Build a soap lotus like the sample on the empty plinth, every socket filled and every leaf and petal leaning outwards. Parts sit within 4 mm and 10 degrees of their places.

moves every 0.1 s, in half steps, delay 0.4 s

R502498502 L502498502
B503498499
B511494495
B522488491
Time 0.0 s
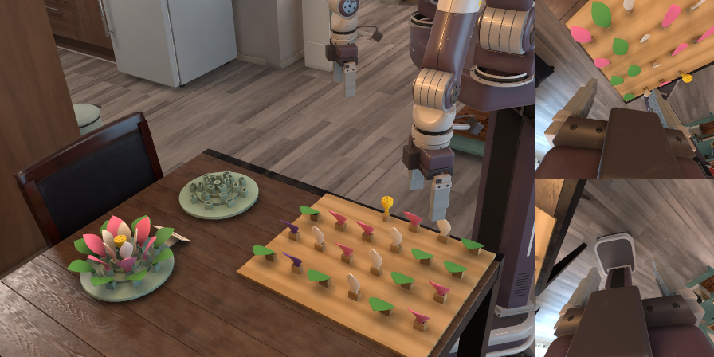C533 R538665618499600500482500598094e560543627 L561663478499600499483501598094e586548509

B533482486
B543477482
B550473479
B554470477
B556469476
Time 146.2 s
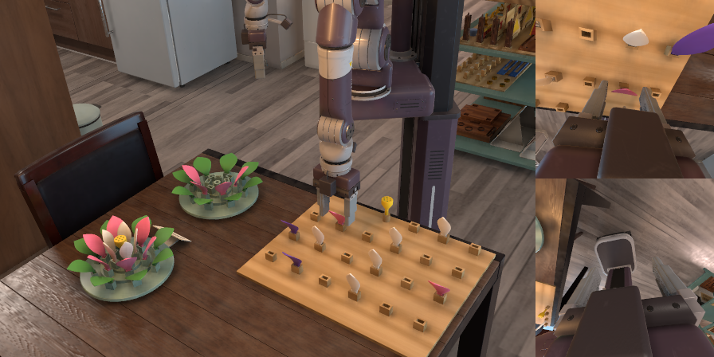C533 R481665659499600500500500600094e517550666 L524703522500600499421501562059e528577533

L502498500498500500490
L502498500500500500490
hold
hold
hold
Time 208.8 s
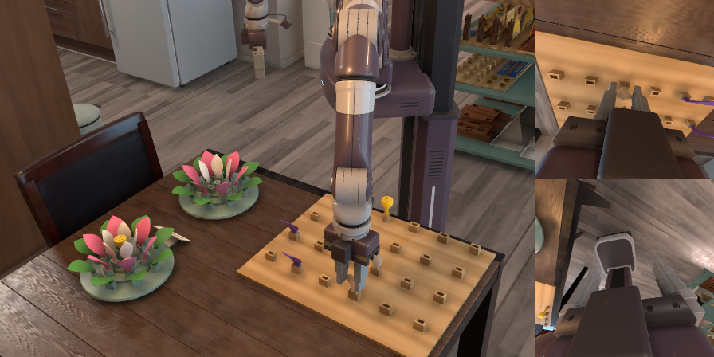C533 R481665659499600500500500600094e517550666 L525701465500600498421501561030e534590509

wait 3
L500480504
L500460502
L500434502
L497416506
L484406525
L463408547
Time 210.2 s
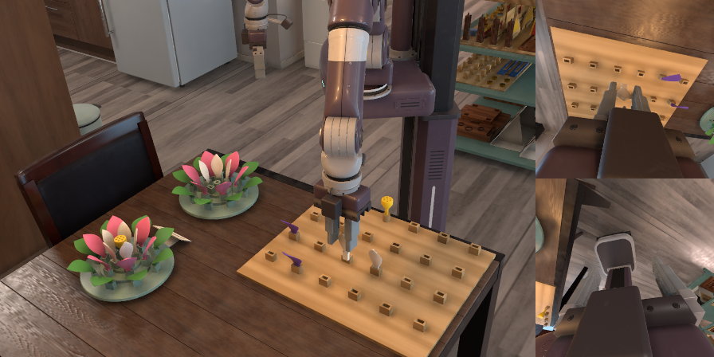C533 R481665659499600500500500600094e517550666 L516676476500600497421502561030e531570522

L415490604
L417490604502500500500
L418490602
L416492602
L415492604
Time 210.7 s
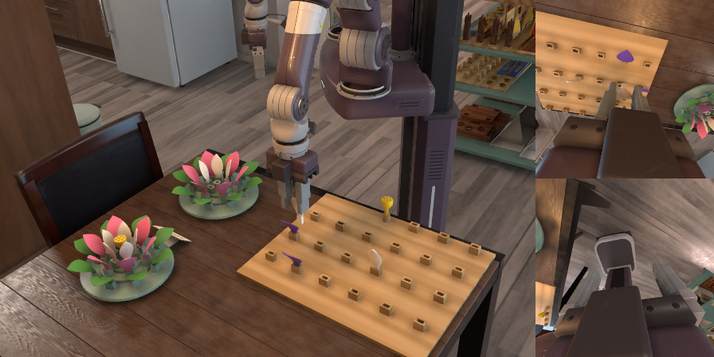C533 R481665659499600501500499600094e517550666 L495674500501600497421502561030e520562538

L415492604
L416490602502500502500
L416490602
L416490602
L416492602502500500500
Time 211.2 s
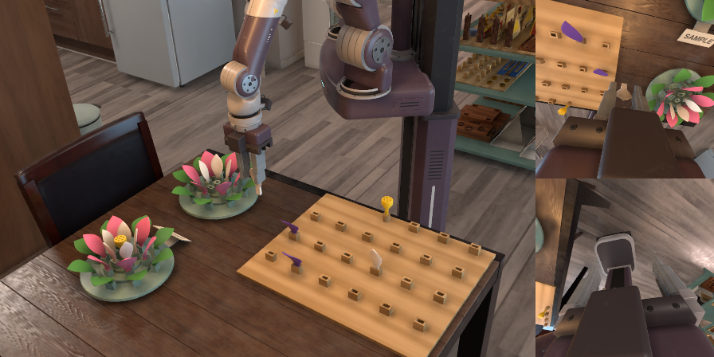C533 R481665659499600500500500600094e517550666 L473672527501600497421503561030e509560552

L420494599
L434506580
L452516560
L475520534
L491518511500500502500
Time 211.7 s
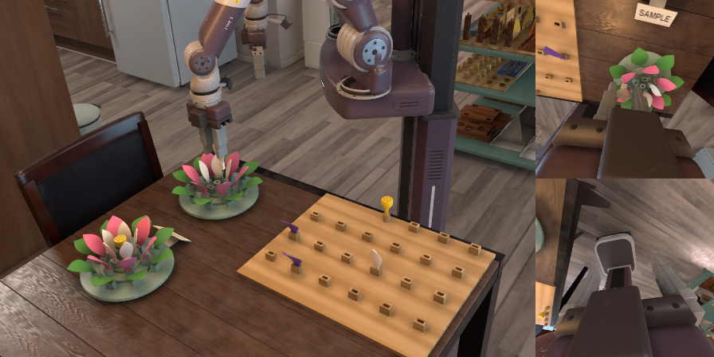C533 R481665659499600500500500600094e517550666 L451670553502600497421503561030e497563566

L500512502
hold
hold
hold
L500510500
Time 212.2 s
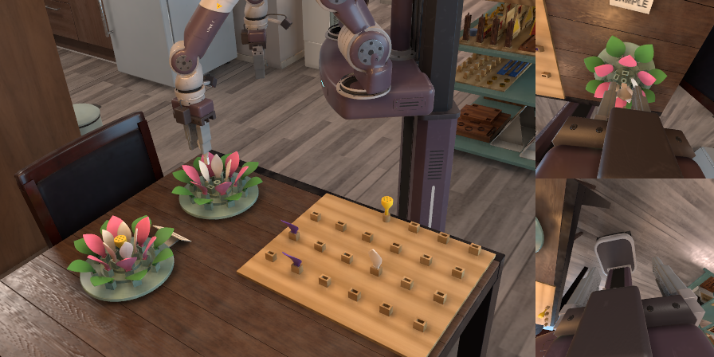C533 R481665659499600500500500600094e517550666 L444674561501600498421502561030e492568569

L500522498502498500500
L500540498502498498500
L502552500502498498500
L502552500
L502542500
L502528500
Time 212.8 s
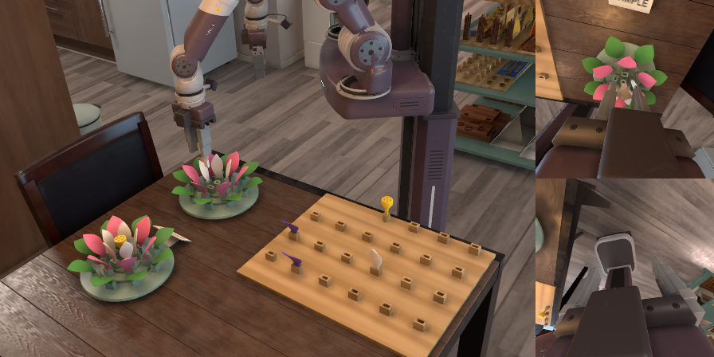C533 R481665659499600500500500600094e517550666 L443679561502600499420502561030e489571568

L502516502
L502506502
hold
hold
hold
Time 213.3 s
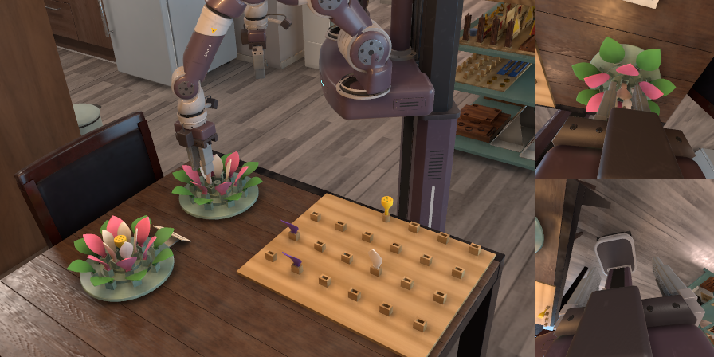C533 R481665659499600500500500600094e517550666 L443689561502600499420502560030e485577568

L502502500
L502506502502500500500
L502510502
L502510500
L502514500
L502518502
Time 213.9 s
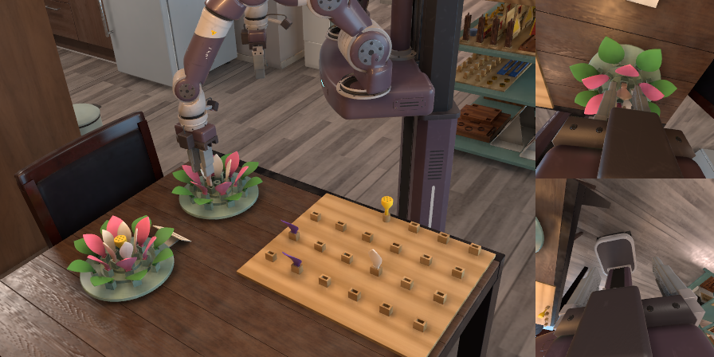C533 R481665659499600500500500600094e517550666 L444691561502600499420502560030e484578567

L502514502
L502508500
hold
hold
hold
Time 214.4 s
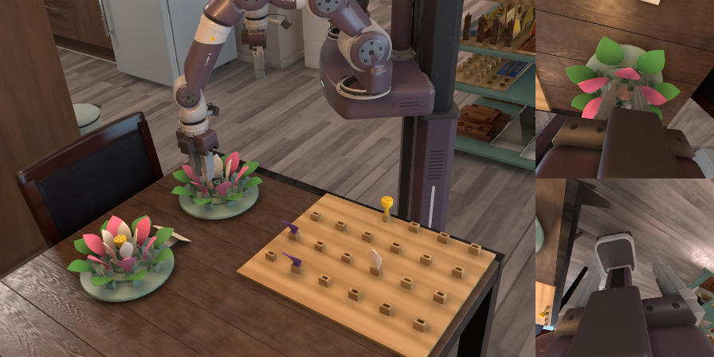C533 R481665659499600500500500600094e517550666 L444695561502600500420502560030e483581567

L502498500500500500510
L502498502500500500504
hold
hold
hold
hold
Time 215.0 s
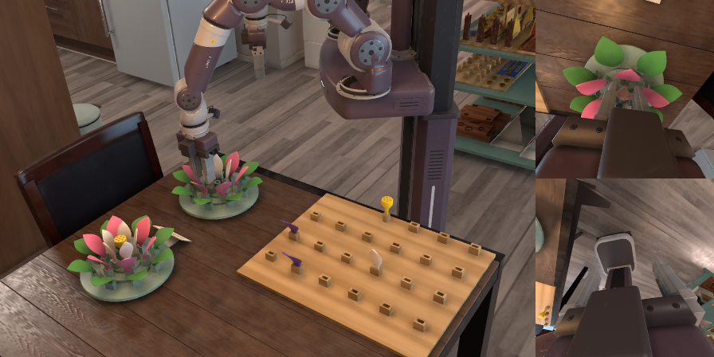C533 R481665659499600500500500600094e517550666 L444696561502600500420502560034e483581567

L500482500
L504462496
L522444484
L543436468500500500510
Re500500500 L572454445e545446468
L592482427
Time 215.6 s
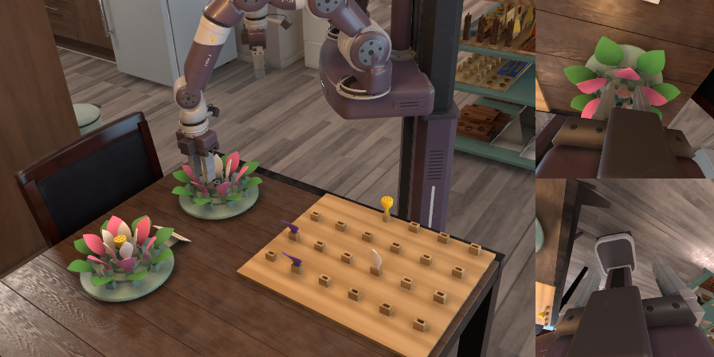C533 R481665659499600500500500600094e517550666 L444692561502600500420502560034e484579567

L600500419
L605504418500502500500
L605502418
L604502420
L604504420
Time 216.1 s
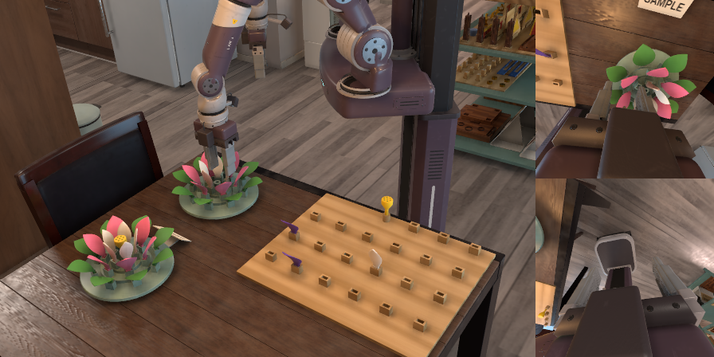C533 R481665659499600500500500600094e517550666 L462683546501600500420501560044e496567558

L603504418
L605504418498500500500
L604502420
L604502420
L603504418498500498500
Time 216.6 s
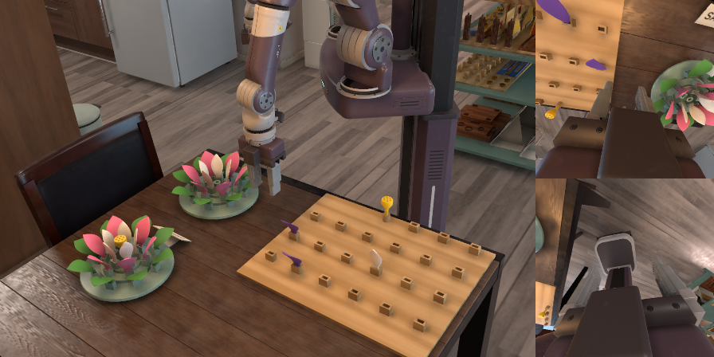C533 R481665659499600500500500600094e517550666 L489684524501600501421500561044e511564544

L603504418
L602504420
L602504420498500500500
L598506423
L582514438
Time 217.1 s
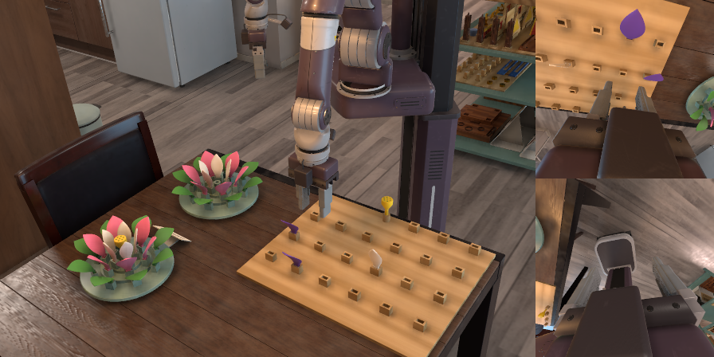C533 R481665659499600500500500600094e517550666 L515686502500600501421499561044e528566530

L559522454
L532524477
L513520493
L502512500
L500504502
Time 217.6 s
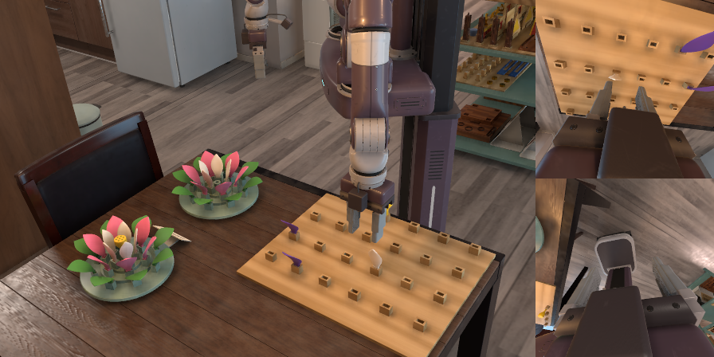C533 R481665659499600500500500600094e517550666 L537689484499600500421499561044e542572520

hold
hold
L500508500
L500520500498500500500
L500530502
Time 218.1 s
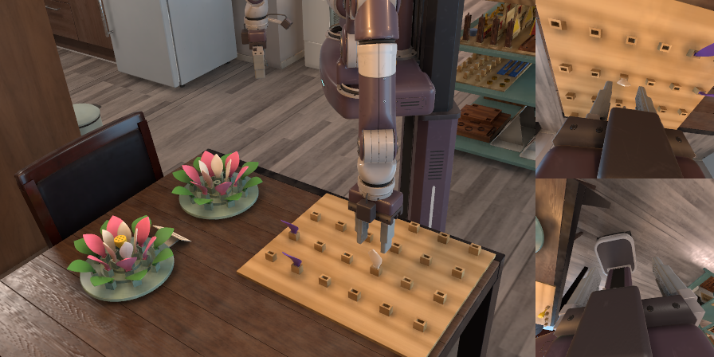C533 R481665659499600500500500600094e517550666 L539692483500600500421500561044e542574518

L500534500
L500532502
L500524502
hold
L500502502
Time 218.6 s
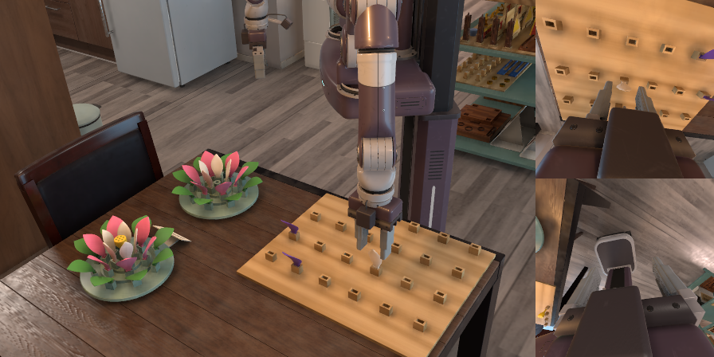C533 R481665659499600500500500600094e517550666 L539698482500600499421501561044e542579515

hold
L500498502498500500460
L502498502498500500460
L502498502500500500470
hold
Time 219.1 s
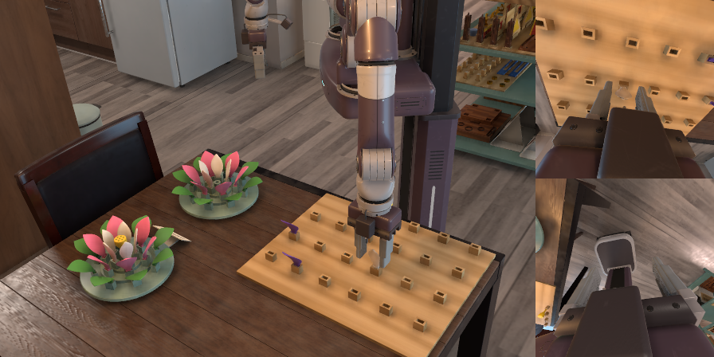C533 R481665659499600500500500600094e517550666 L539702482500600499421501561044e542582514

hold
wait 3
L500482500
L500464500
L500442502
L499426506
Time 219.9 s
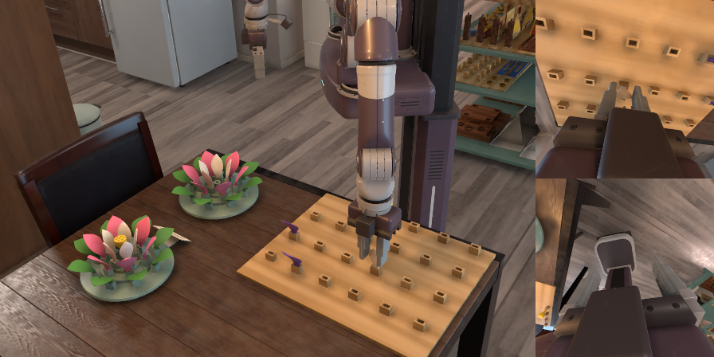C533 R481665659499600500500500600094e517550666 L539702482500600499421501561030e542581514

L488410515
L471406527500496500500
L445430553502484500500
L425460573502472500500
L413480584502464500500
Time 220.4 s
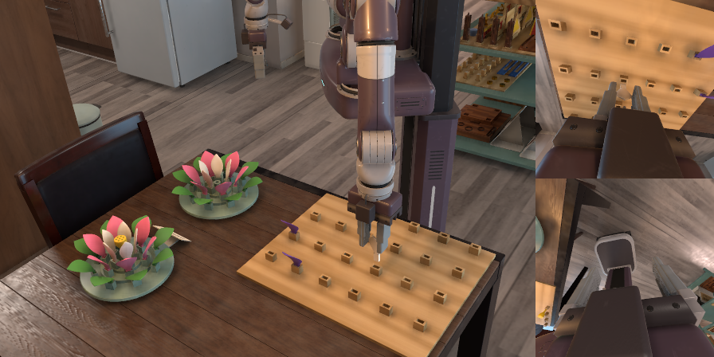C533 R481665659499600500500500600094e517550666 L538686483500600498421501561030e542569522

L411488586502458502500
L411490588502456502500
L411490588502456502500
L411492588502456502500
L411492588502456502500
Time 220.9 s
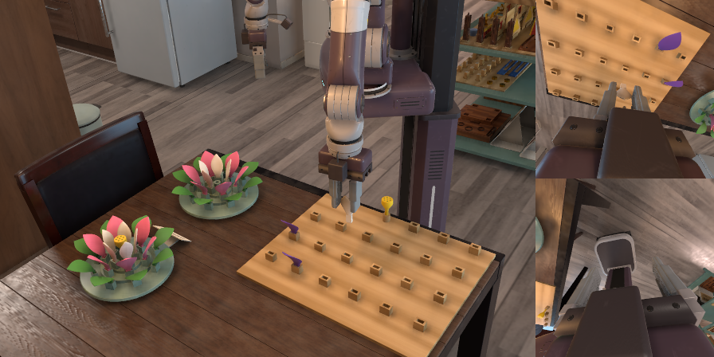C533 R481665659499600501500499600094e517550666 L519675501501600498408502539030e531559537

L411490588502456502500
L411490588502456502500
L411492588502456504500
L411492586502454504500
L411490586502454502500
